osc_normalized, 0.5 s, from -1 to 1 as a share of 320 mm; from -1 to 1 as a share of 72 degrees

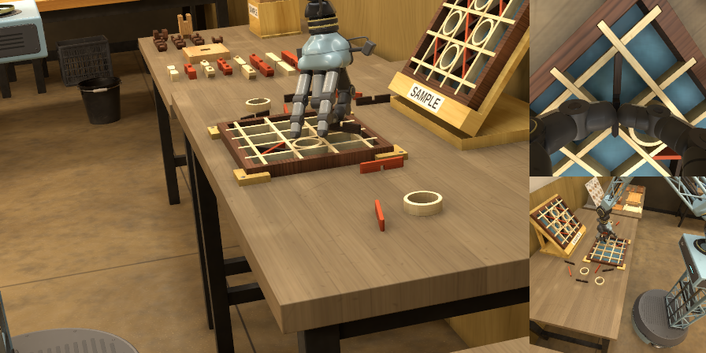R 701 -278 60, 1 -14 -99, -75 -65 8, 0, tips 0 -14 158, 30 110 169, 0 9 160, -30 109 170. Camera 142 -1736 508, 25 91 -34, 95 -29 -9

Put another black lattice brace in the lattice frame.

[-0.007, 0.006, -0.013, -0.001, 0.004, -0.006, 1.00, 0.000, 0.000, 0.000, 0.000, 0.000, 0.000, 0.000, 0.000, 0.000, 0.000, -0.003, 0.000]
